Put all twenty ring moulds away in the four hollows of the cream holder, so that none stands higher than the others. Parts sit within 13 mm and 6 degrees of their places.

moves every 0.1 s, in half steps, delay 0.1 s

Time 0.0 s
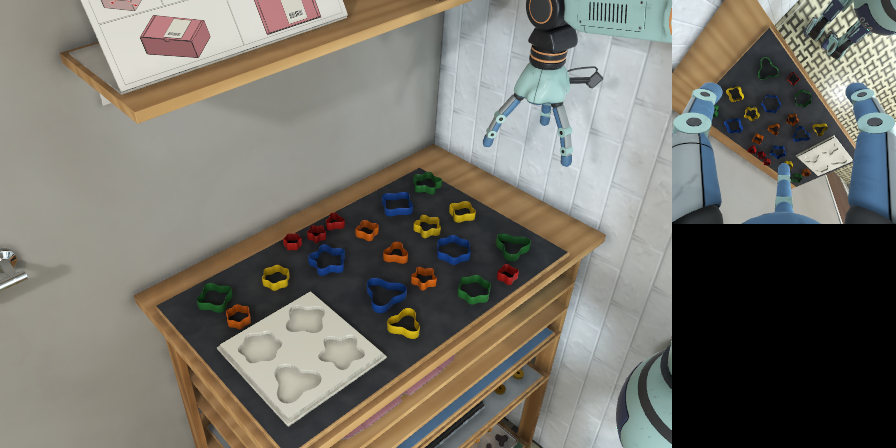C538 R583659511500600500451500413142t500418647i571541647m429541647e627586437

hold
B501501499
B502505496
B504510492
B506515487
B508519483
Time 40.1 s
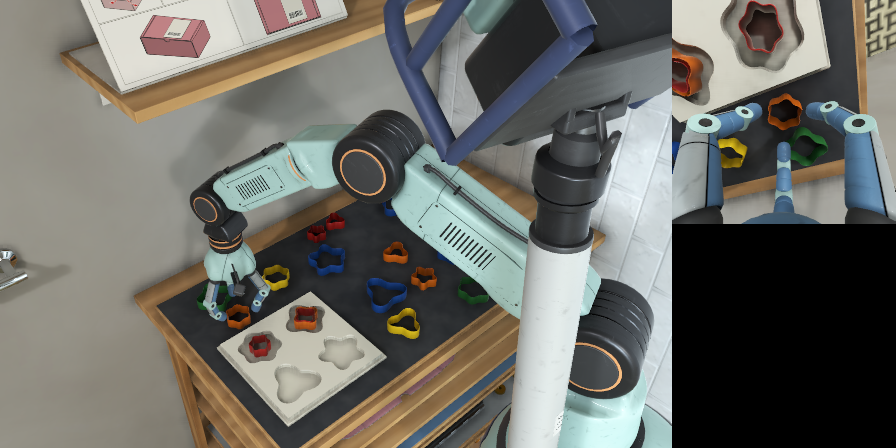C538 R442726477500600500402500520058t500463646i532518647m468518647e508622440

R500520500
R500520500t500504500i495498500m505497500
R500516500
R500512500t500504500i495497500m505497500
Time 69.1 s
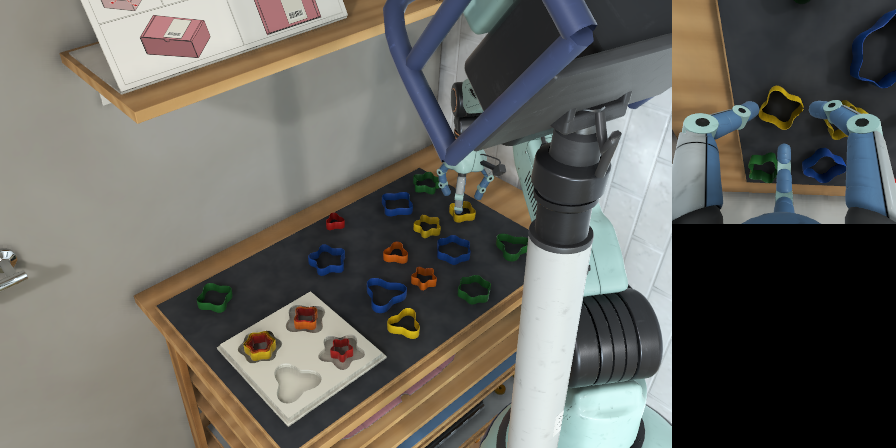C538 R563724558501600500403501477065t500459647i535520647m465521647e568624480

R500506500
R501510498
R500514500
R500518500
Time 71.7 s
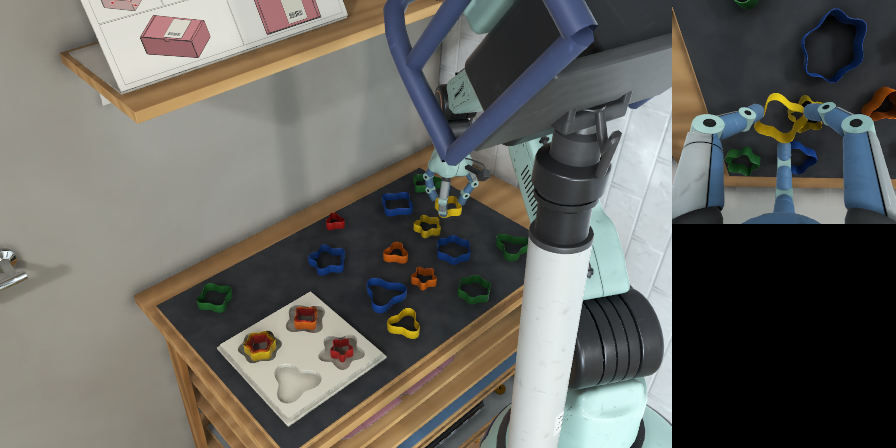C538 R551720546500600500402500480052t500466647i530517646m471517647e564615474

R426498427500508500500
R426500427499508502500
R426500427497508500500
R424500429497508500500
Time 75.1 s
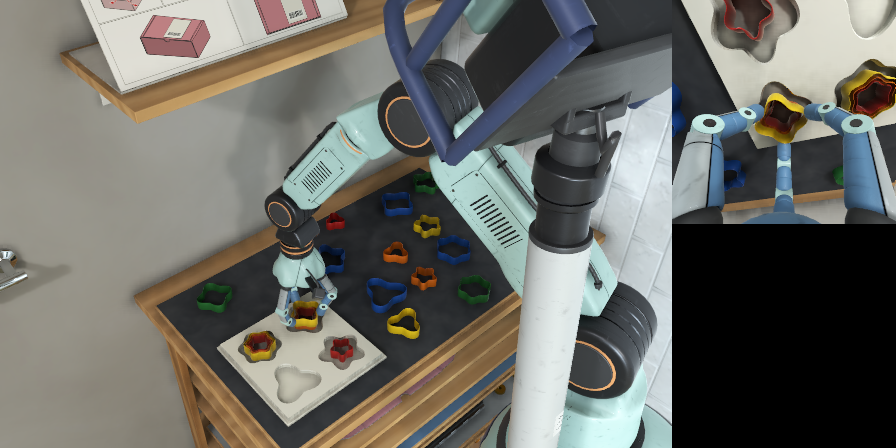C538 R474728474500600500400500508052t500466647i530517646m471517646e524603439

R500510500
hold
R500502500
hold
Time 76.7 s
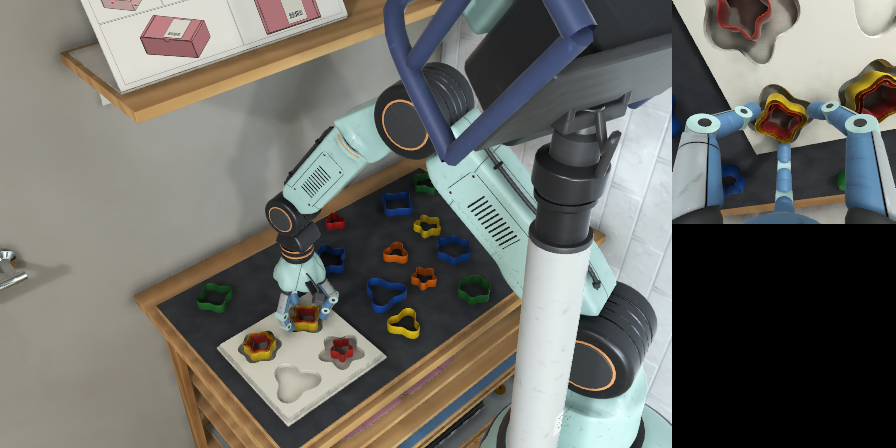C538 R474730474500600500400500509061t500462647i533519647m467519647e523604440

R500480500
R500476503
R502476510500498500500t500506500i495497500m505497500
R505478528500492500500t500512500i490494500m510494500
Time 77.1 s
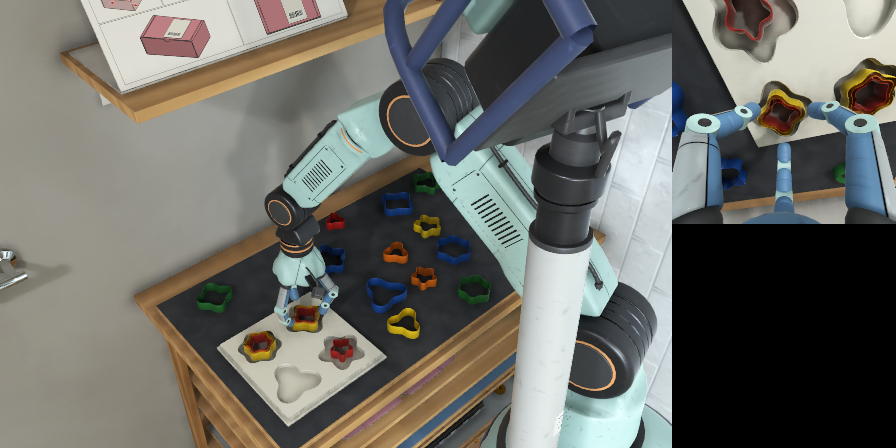C538 R474726474500600500400500509061t500462647i533519647m467519647e524602439

R509480548500486500500t500509500i493496500m507496500
R513486570500480500500t500504499i495497499m505497499
R516492585501476498500t500503500i496498500m503498500
R518498595501474498500t500504499i496498499m504498499
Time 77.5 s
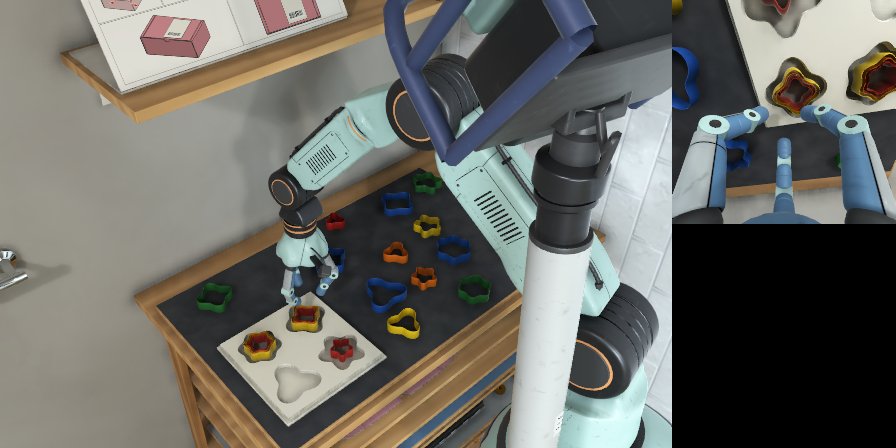C538 R476721484500600500400500499042t500471647i526515646m475515646e527603442

R519502599502472501500t500504499i496498499m504497499
R520502602502470501500t500501500i499499500m501499500
R520500602503470500500t500503499i496498499m503498499
R520500602501470498500t500500501i499500500m501500500
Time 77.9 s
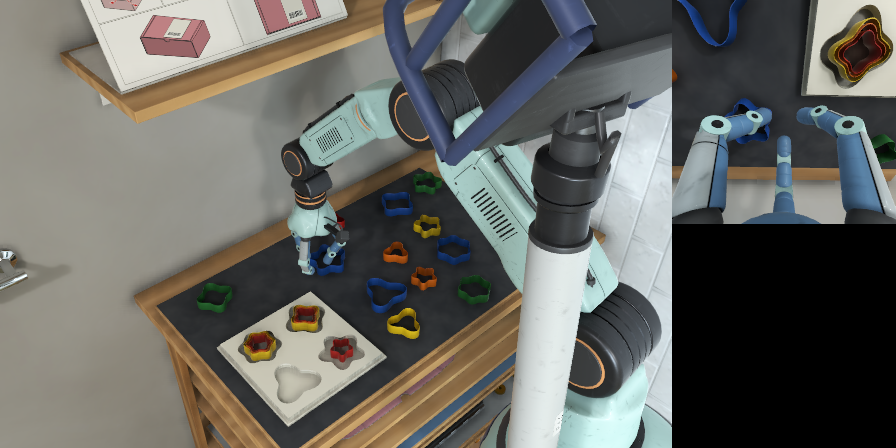C538 R481721505500600500402500478034t500475646i522513646m478512646e528610452

R520500602500472500500t500499501i501501501m499501501
R520504602502472501500
R520506602502470501500
R518508598503472500500t500499500
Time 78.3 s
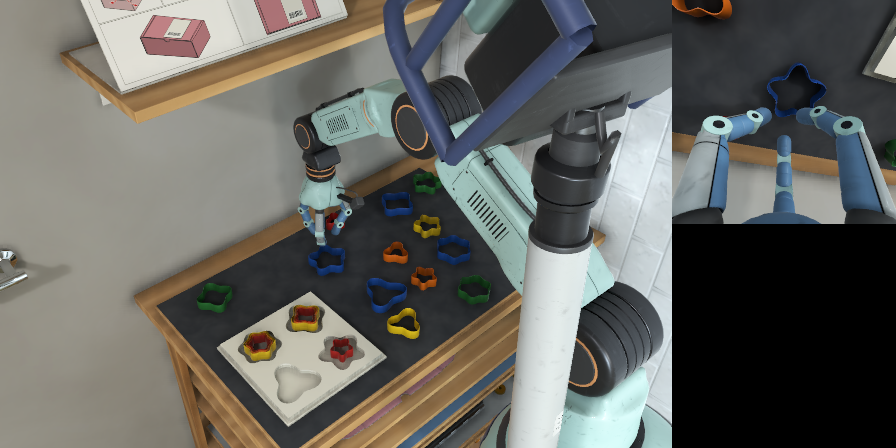C538 R485721527500600500410500457034t500475647i522513646m478513646e530621463

R518508592503474500500
R514508576502478501500
R509510556502484501500
R507508535503490500500
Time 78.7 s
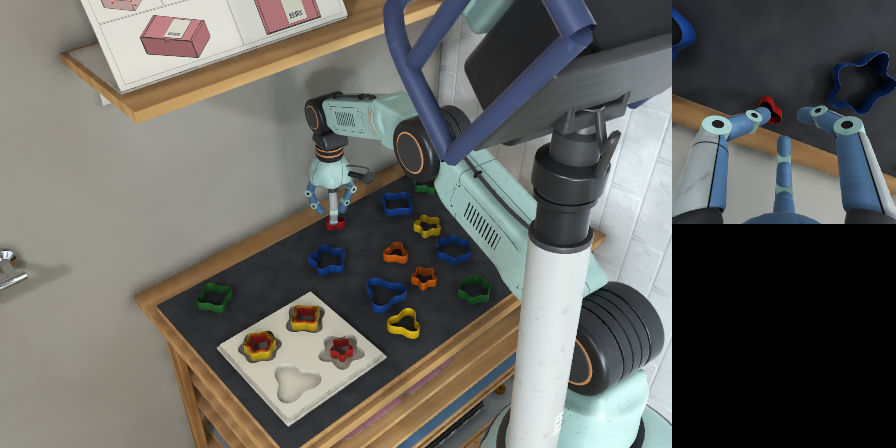C538 R489723546500600500420500441036t500474647i522513647m478513647e532639474

R501504517
R500500506
hold
hold
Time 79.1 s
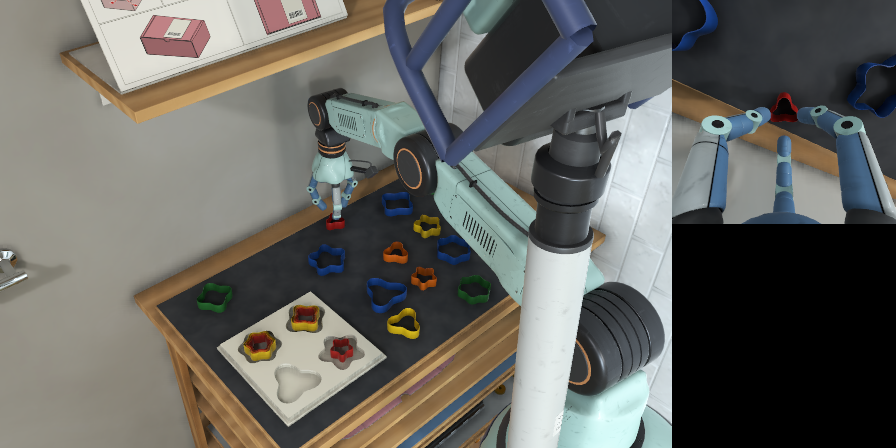C538 R490724551500600501422501437036t500474647i522513647m478513647e532647476

hold
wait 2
R500502500
R500506500
R500510500499498502500
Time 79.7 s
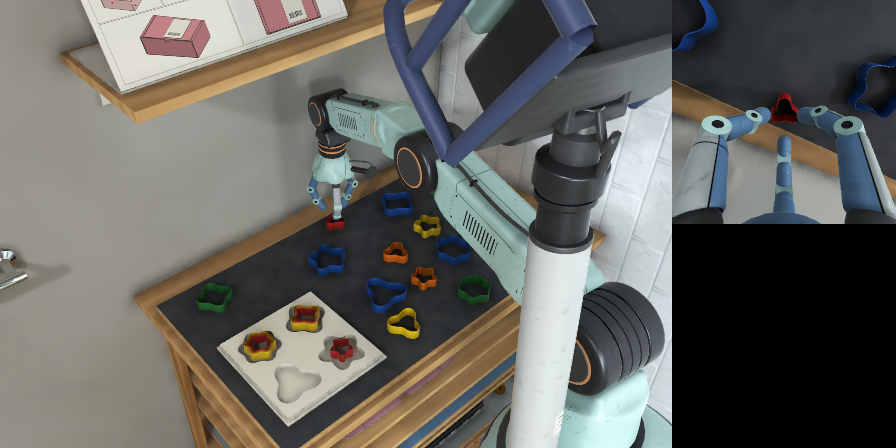C538 R490724551500600502422501437036t500474647i522513647m478513647e532647476

R500512500
R500514500
R500516500
R500518500
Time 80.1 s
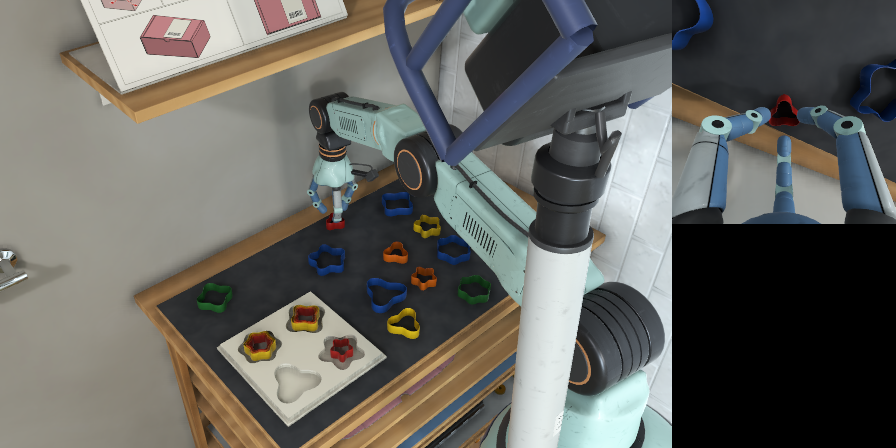C538 R490726551499600501423500436036t500474647i522513647m478513647e532648477

R500518500
R500516500t500505500i496497500m504497500
R500512500
R500510500t500505500i496497500m504497500
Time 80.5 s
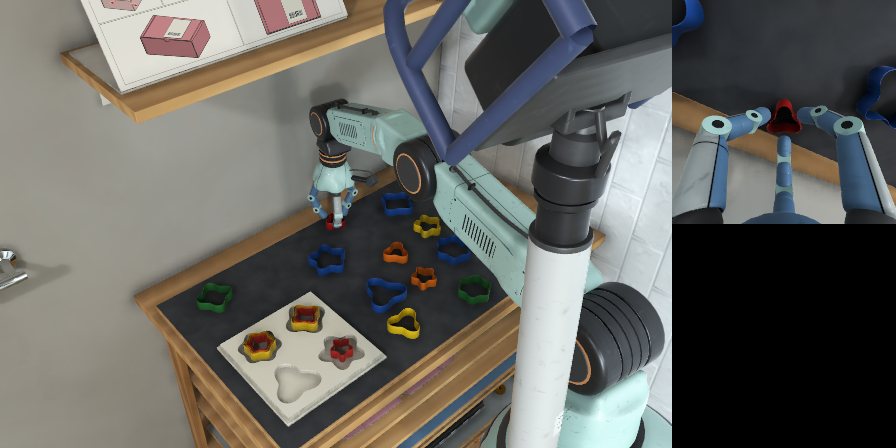C538 R490730551499600501423500436035t500475647i522513647m478513647e532650477

R500506500t500505500i495497500m505497500
R500504500t500505500i495498500m505498500
Rt500502499i498499499m503499499
Rt500504498i495497497m505497497
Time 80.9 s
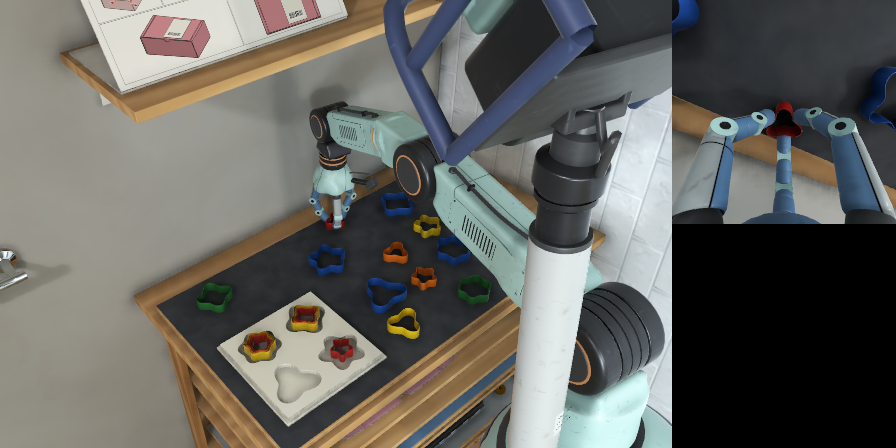C538 R490731551499600501423500436025t500480647i518510647m482510648e532651477

hold
hold
hold
R500496500
R500490500
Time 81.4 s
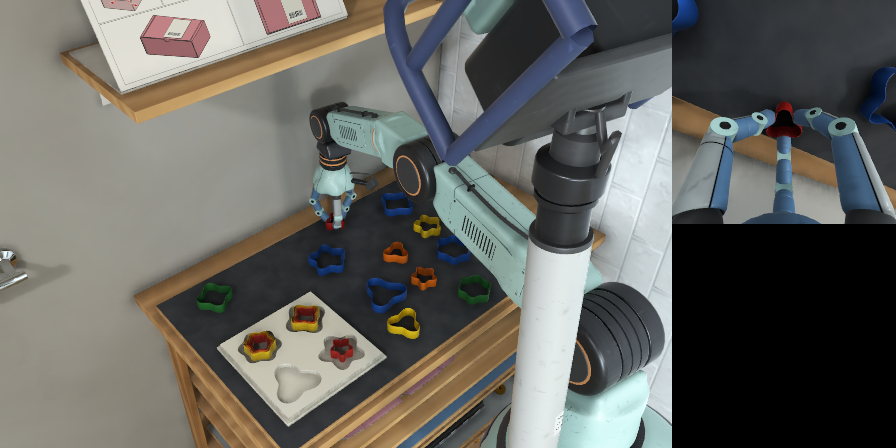C538 R490732551499600501423500436024t500480647i518510646m482510646e532651477

R500480500
R500474500
R500470497
R498468493
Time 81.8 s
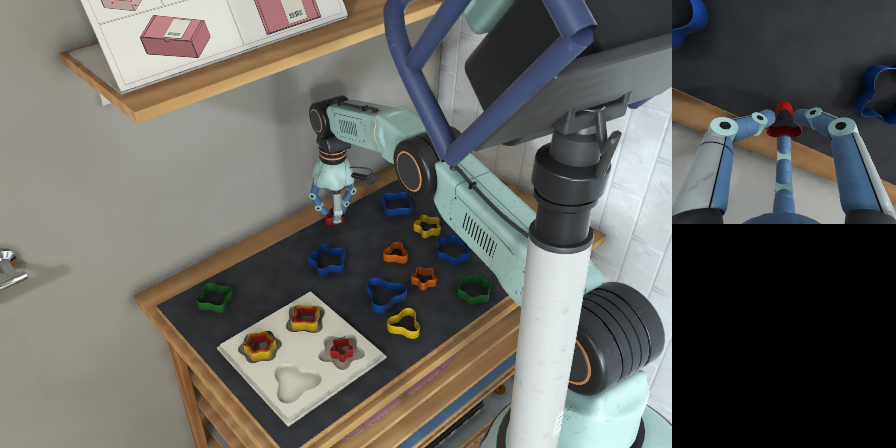C538 R490727551499600501423500436024t500480647i518510646m482510646e532649477

R496470478500498500500
R493474457500494500500
R490478430500490500500
R487486412500488500500
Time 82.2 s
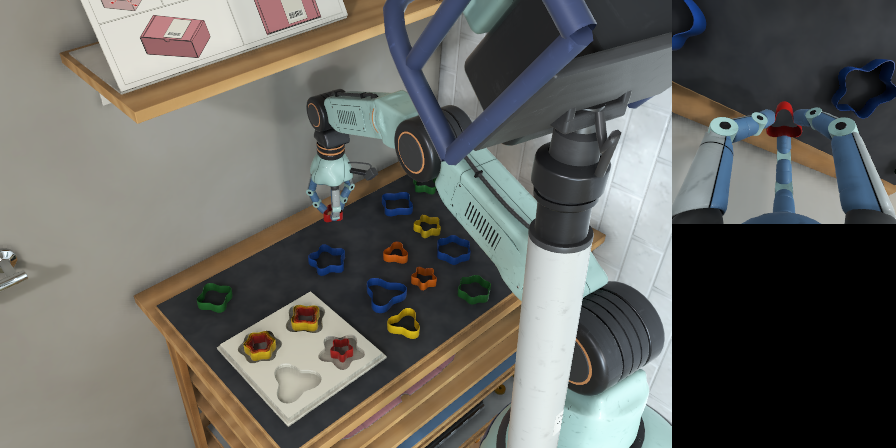C538 R489721544499600501425500434024t500480647i518510646m482510646e532638473

R486492400500488500500
R486496395498486499500
R486498392498486499500
R484500391498486499500
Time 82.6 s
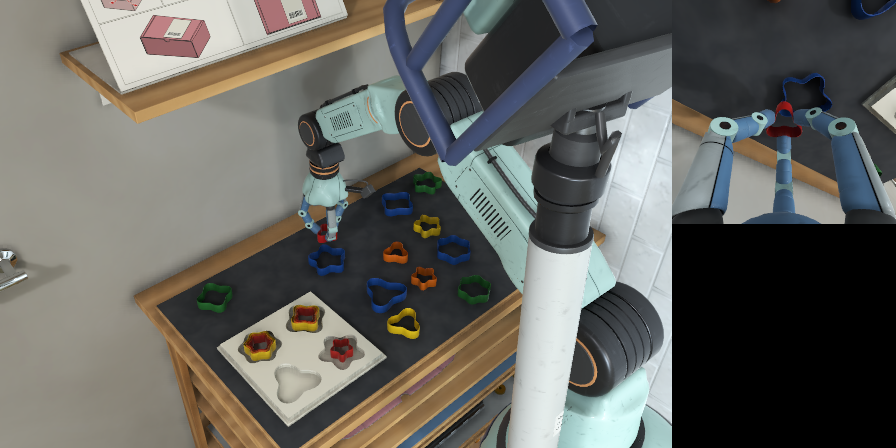C538 R485720523499600502432500427024t500480647i518510646m482510646e531618462

R484500391498486499500
R484500391498486499500
R484500391497486500500
R486500395499486502500
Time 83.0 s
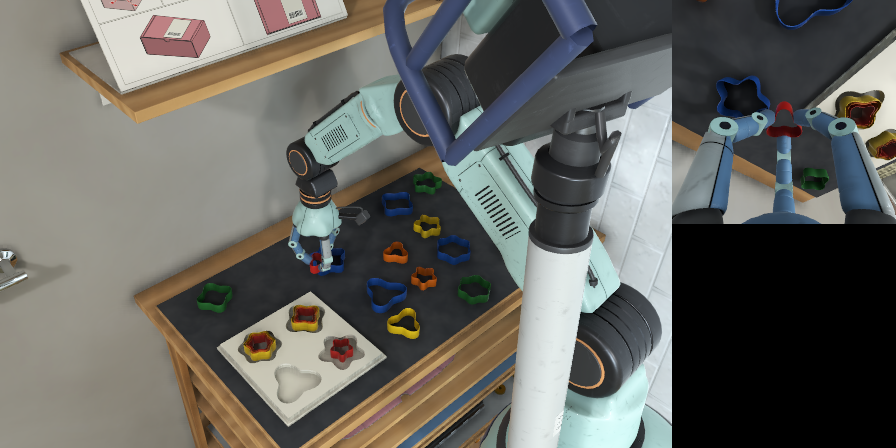C538 R482720499499600502440501420024t500480647i518510646m482510646e530606450

R484500393500486500500
R484500393498486499500
R483500392498486499500
R483500392497486500500
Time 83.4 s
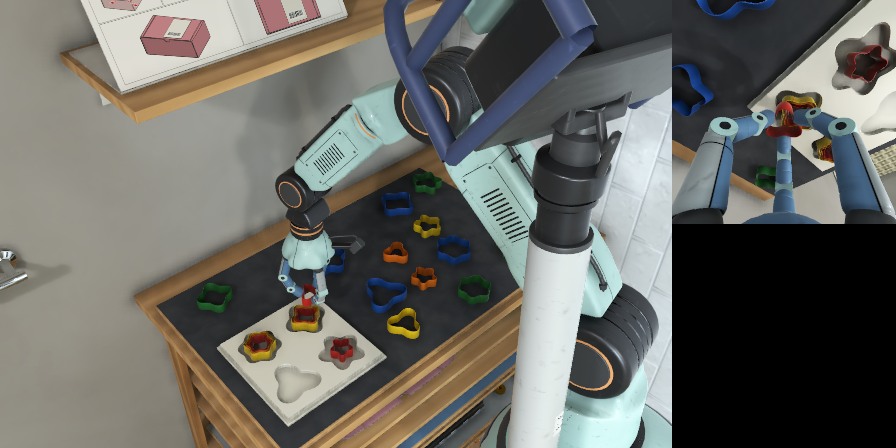C538 R478720476499600502448501414024t500480647i518510646m482510646e529599439

R484500393497486500500
R486504395498486499500
R484508396500486500500
R486512403499486502500
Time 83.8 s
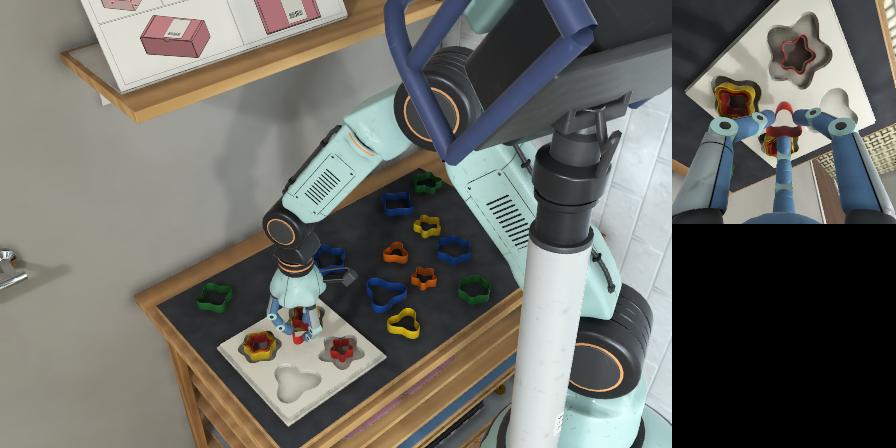C538 R474721453499600501458501409024t500480647i518510646m482510646e527594428

R487512420499490502500
R490512441498492499500
R496510465
R498506485499498502500
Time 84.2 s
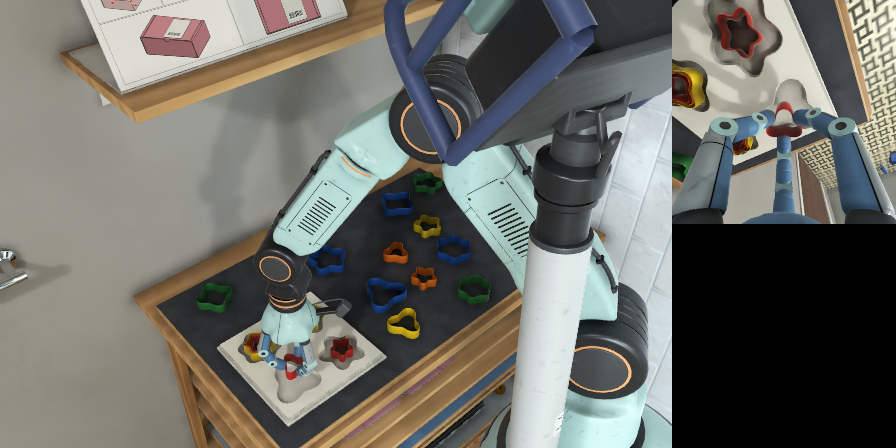C538 R472723437499600501465501406024t500480647i518510646m482510646e524594420

R500504494
hold
R500500500
hold
hold
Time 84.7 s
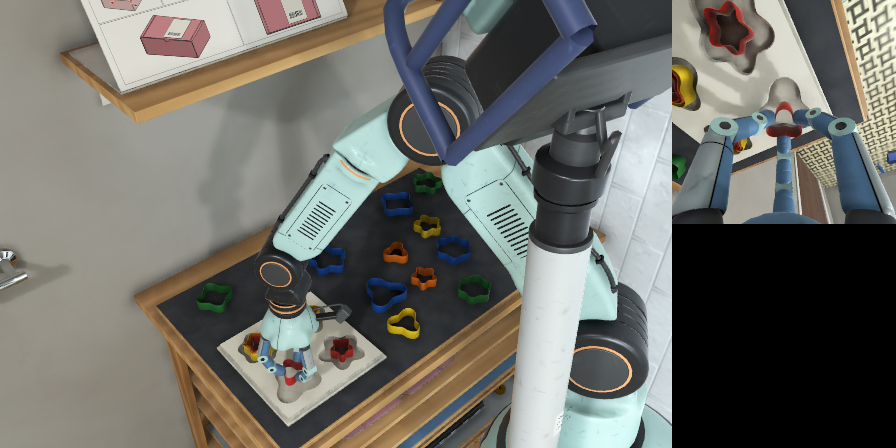C538 R472724436498600501465500406024t500480647i518510646m482510646e524594420

R500500500501500498500
R500502500
R500504500500500497500
R499506502500500497500
R499512502501498498500
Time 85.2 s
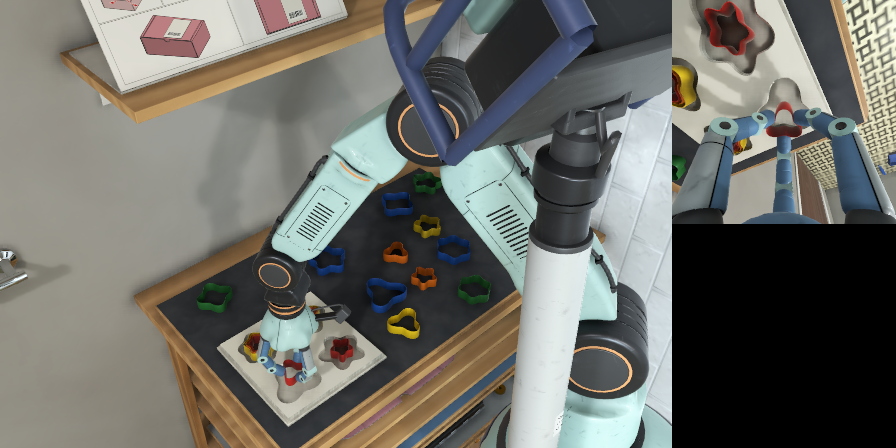C538 R472724436500600501465501406024t500480647i518510646m482510646e523594420

R500518500
R501518498
R500516500
R500514500
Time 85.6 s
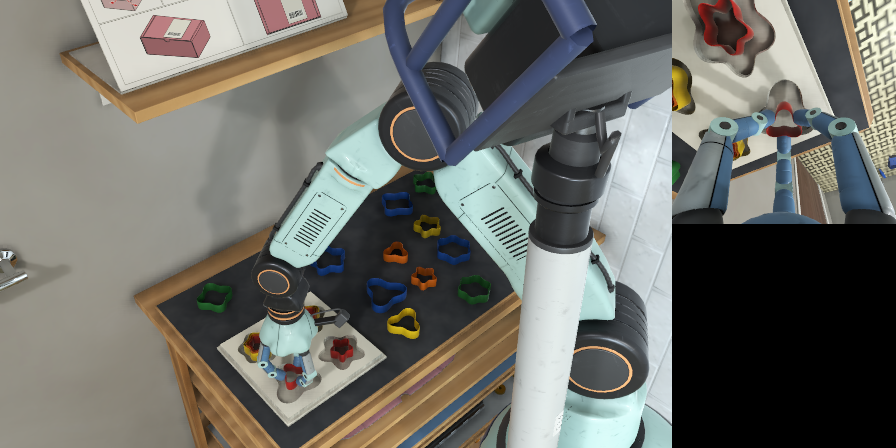C538 R472728436500600502466502406024t500480647i518510646m482510646e521596420

R500510500
R500506500
hold
hold
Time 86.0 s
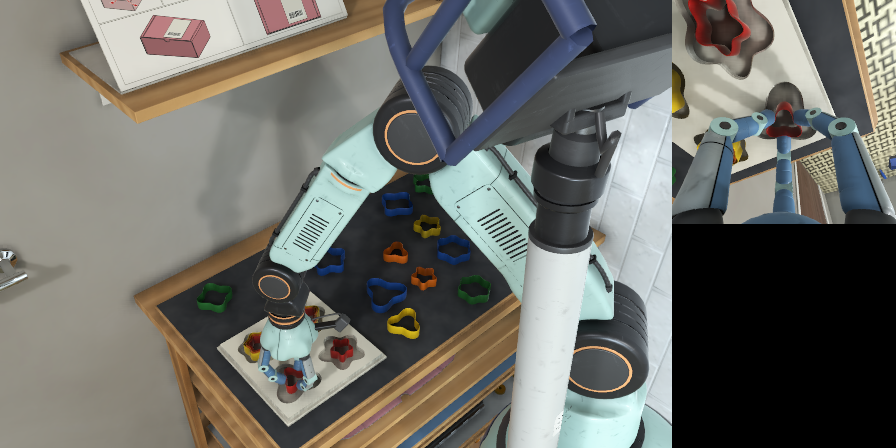C538 R472730436500600502466502406024t500480647i518510646m482510646e520597421

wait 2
R500502500t500502499i498498499m502499499
Rt500499500i499500500m501500500
R500502500t500498500i502501500m498501500
Rt500496500i504502500m496502500
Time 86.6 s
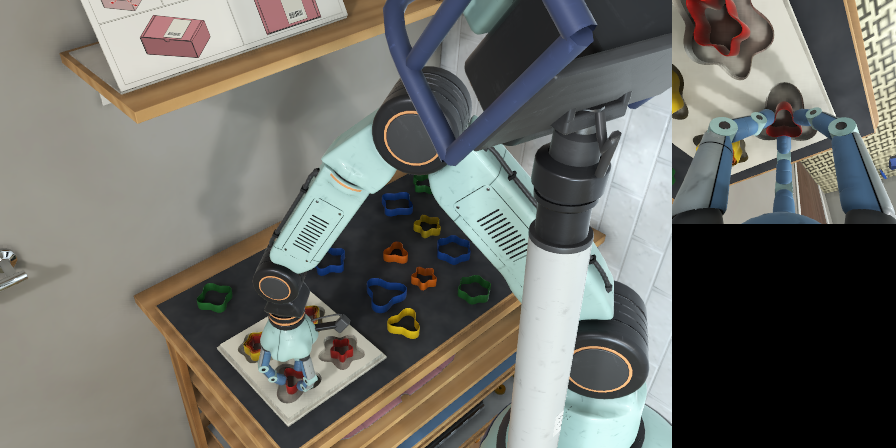C538 R472730436500600502466502406026t500479647i518510647m482510647e520597421

hold
Rt500497500i502501500m498501500
Ri501501500
R500496500
R500492500
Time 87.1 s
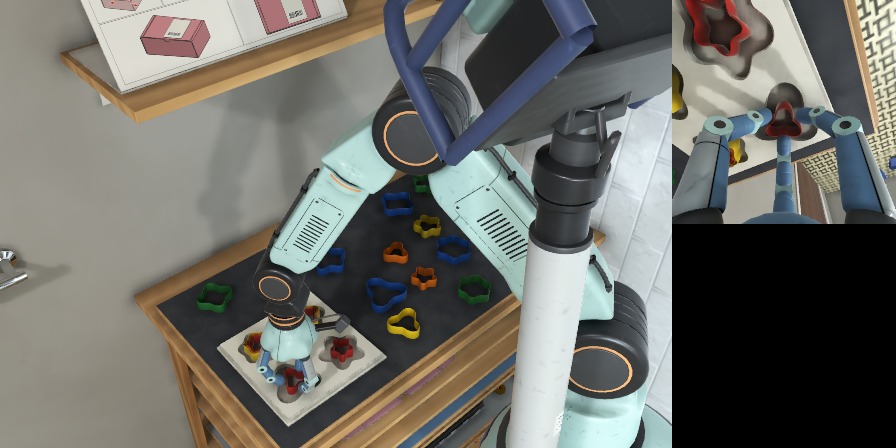C538 R472730436500600502466502406033t500475647i521512647m479512647e520598421

R500484500
R500480500
R502476504500502500500
R505476510500504500500t500496500i504502500m496503500
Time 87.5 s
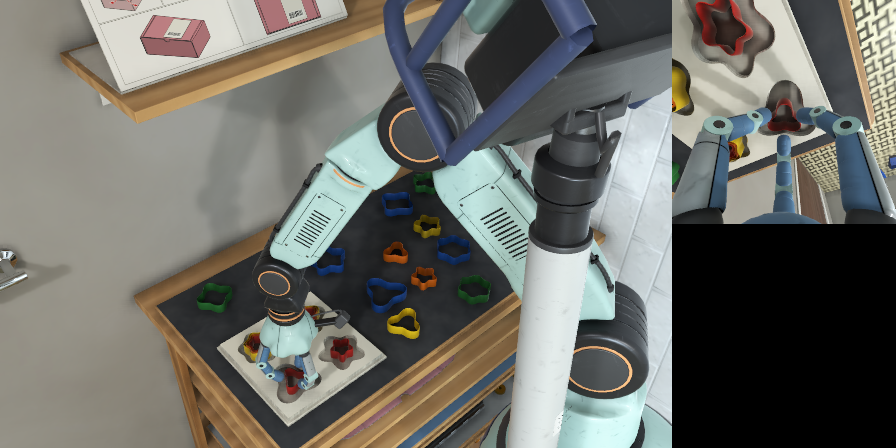C538 R472727436500600502466502406034t500475647i522512647m479512647e521596420

R514476523500508500500
R524480539500512500500
R535486560500516500500
R543494575500522500500
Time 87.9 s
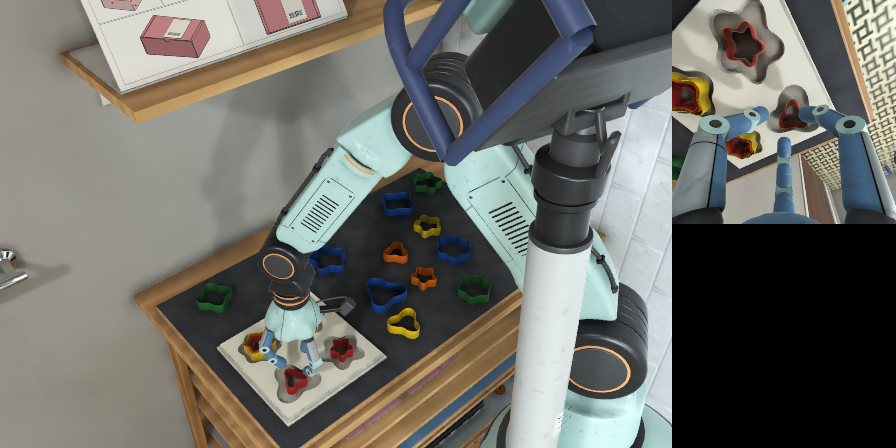C538 R475722441500600502460502408041t500471647i525514647m475515647e526593421

R550498583500524500500
R551500587500526500500
R553500589500526500500
R553500589500526500500
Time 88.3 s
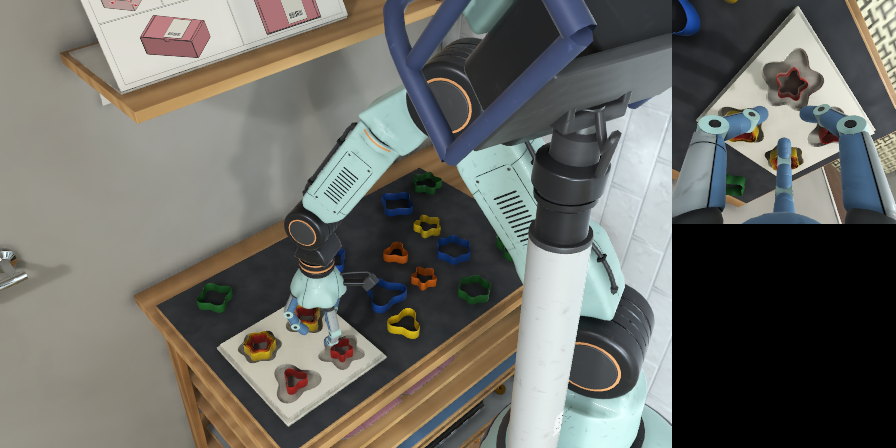C538 R485722458500600501445501416042t500471647i525514647m475515647e532592429

R553500589501526498500
R553500589500526497500
R551500587500526500500
R553502589500526500500
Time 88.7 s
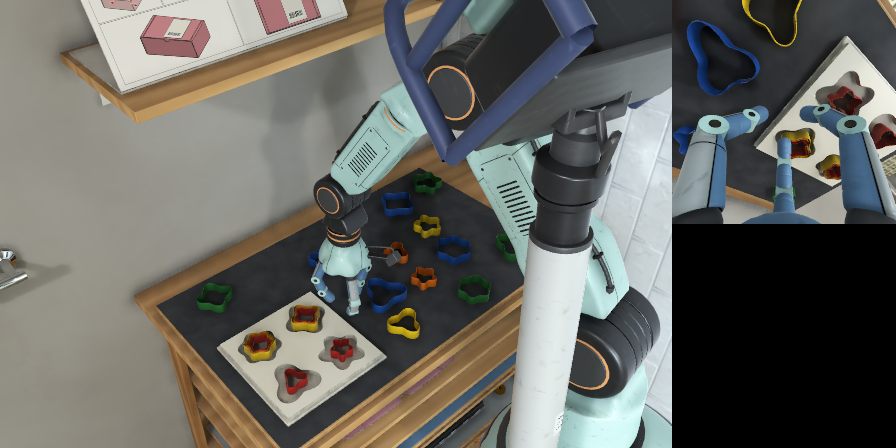C538 R497721477500600500430500429042t500471647i525514647m475515647e537593438

R551500590501526498500
R551500587501526498500
R551502587500528500500
R551504587500526500500
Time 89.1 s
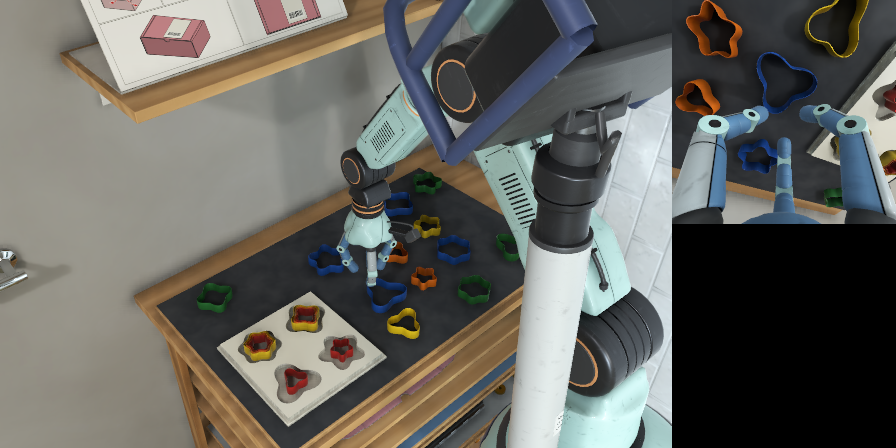C538 R508721496500600500417500444042t500471647i525514647m475515647e542596448

R550508586500524500500
R546510578501524498500
R538510565501520498500
R529508549502514501500
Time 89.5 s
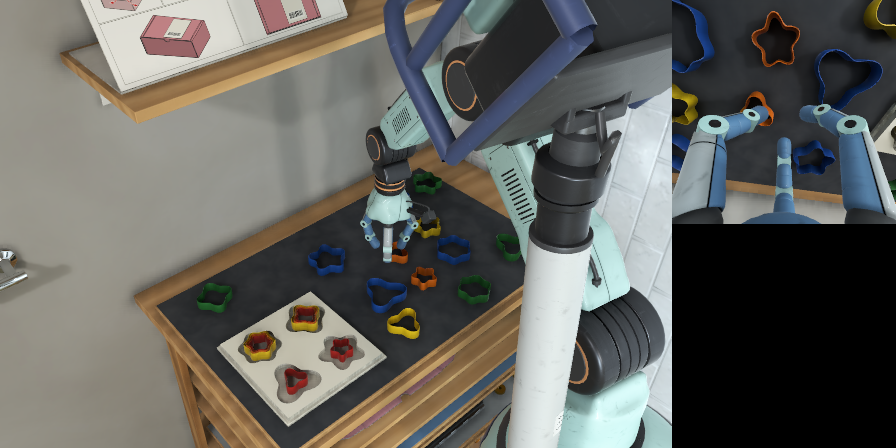C538 R519723515500600499408500461042t500471647i525514647m475515647e547602457

R518508529502510501500
R508504512
R502502504
hold
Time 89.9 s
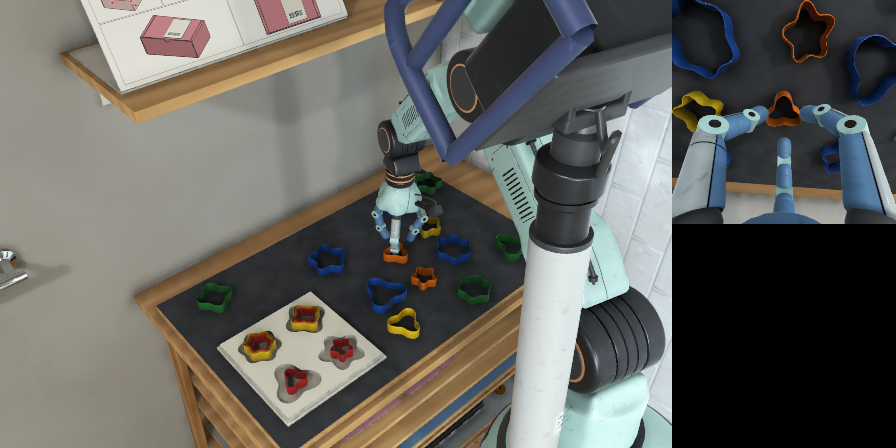C538 R524724522500600499405499468042t500471647i525514647m475515647e549605462

hold
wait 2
R500502500
hold
R497506500501498498500
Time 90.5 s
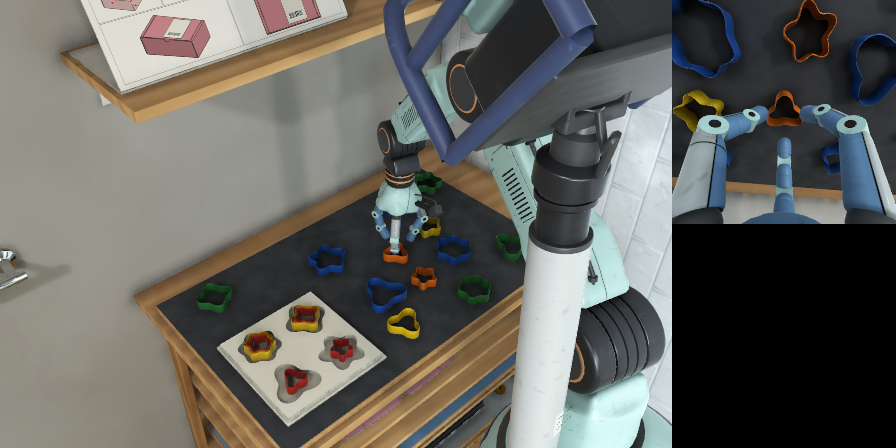C538 R524725522500600500405500468042t500471647i525514647m475515647e549606462

R497510500
R498516499
R500520500
R500520500
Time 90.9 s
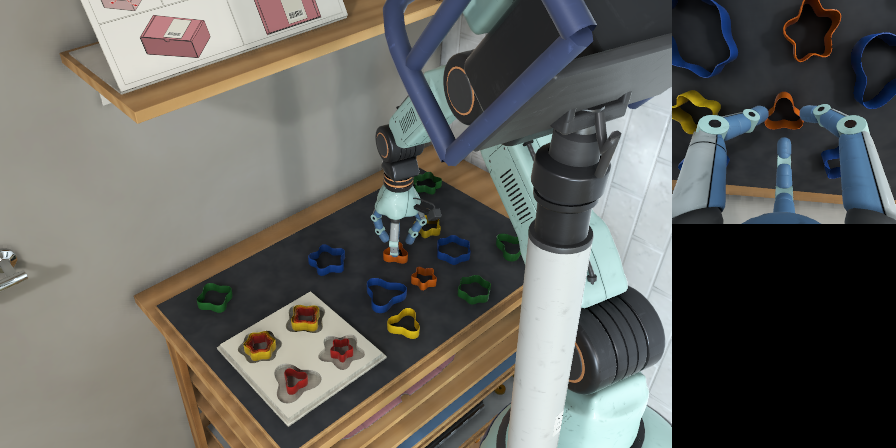C538 R523727522500600500406501467042t500471647i525514647m475515647e548607462

R500520500t500506500i495498500m504497500
R500516500
R500512500t500506500i495498500m504497500
R500508500t500506500i496497500m505497500
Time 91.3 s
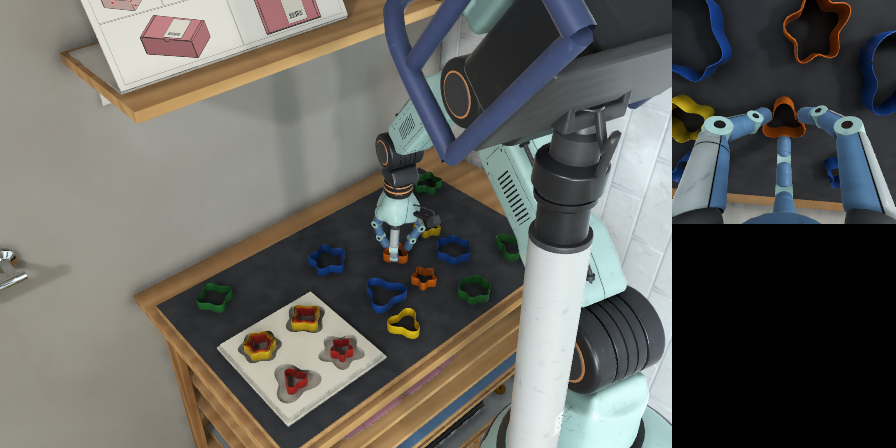C538 R523731522500600500406500467034t500476647i522513647m478513647e547609464

Rt500501500i496497500
Rt500503498i496497498m504498498
Rt500504497i495497497m505497497
Rt500505498
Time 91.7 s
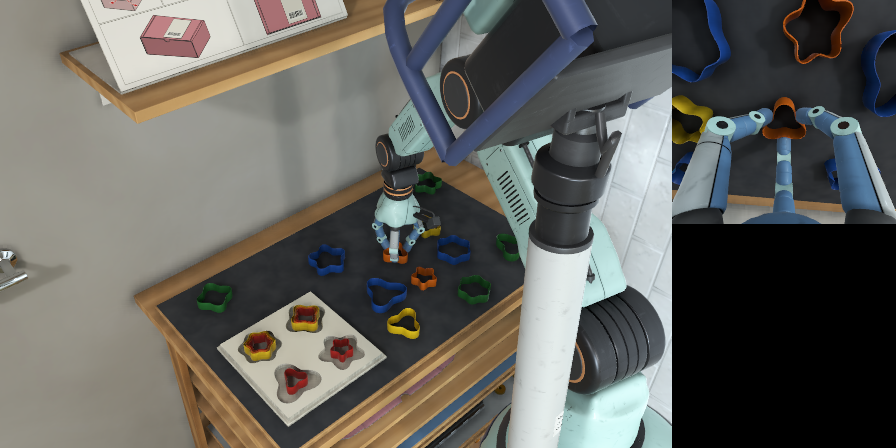C538 R523732522500600500406500467031t500477647i520512647m479512647e547609464

hold
hold
R500496500
R500490500
R500482500
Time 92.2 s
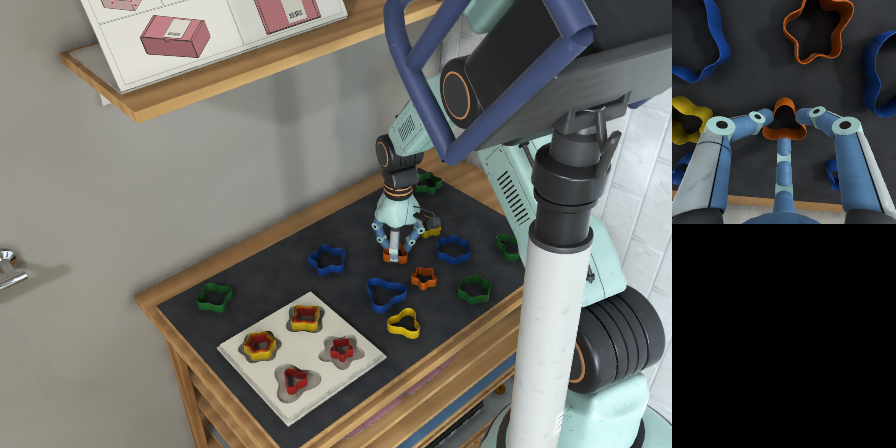C538 R523732522500600500406500467030t500478647i520512646m479512646e547609464

R500474500
R498470499
R497470495500498500500
R489470480500494500500
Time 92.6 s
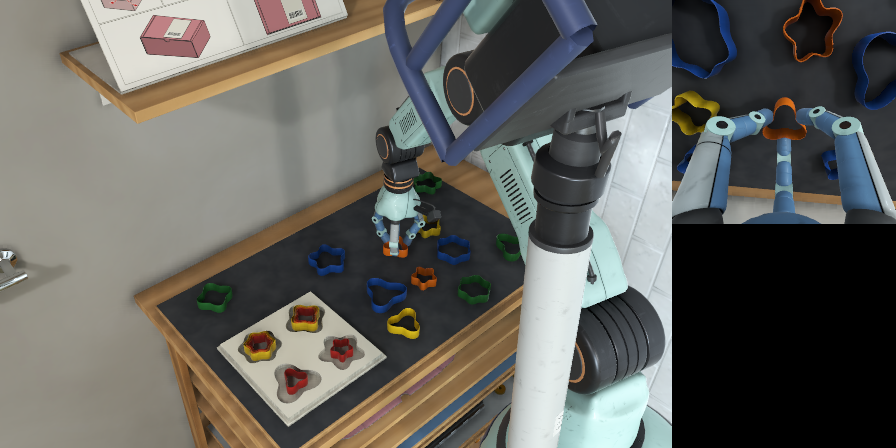C538 R523727522500600500406500467030t500478647i520512646m479512646e548607462

R479474463500488500500
R466480444500484500500
R457486428499480502500
R450492417497476500500
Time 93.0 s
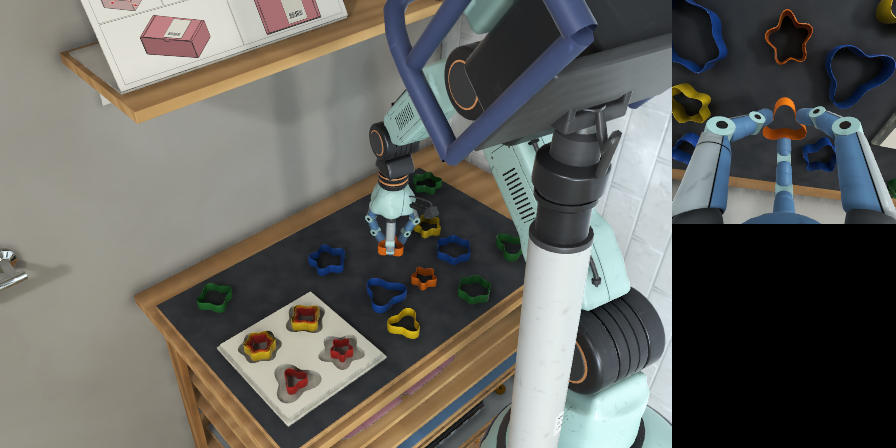C538 R519721514500600501408501460030t500478647i520512646m479512646e547601456

R449498413498474499500
R447500411500474500500
R447500411499474502500
R447498411499474502500
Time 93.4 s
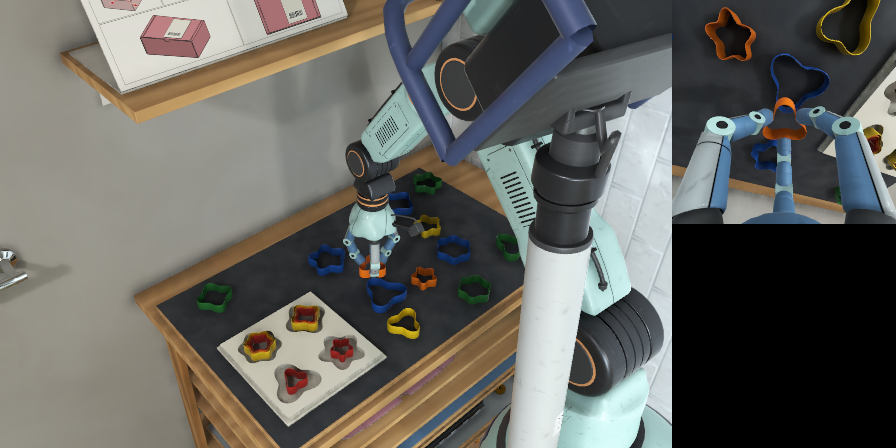C538 R508720496500600501417501444030t500478647i520512646m479512646e542596447

R447500411500474500500
R447500409500472500500
R447500409497472500500
R447498411497474500500
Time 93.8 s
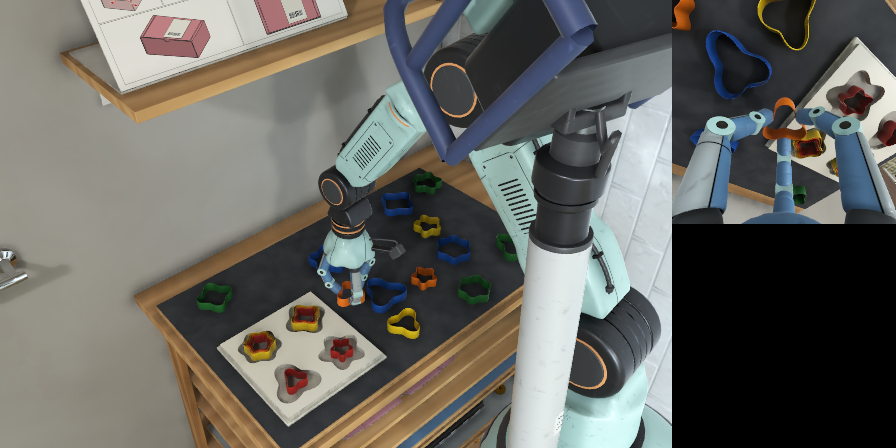C538 R496720476500600501431501428030t500478647i520512646m479512646e537593437

R447500411499474502500
R449502410499474502500
R449504410499474502500
R449508413499476502500
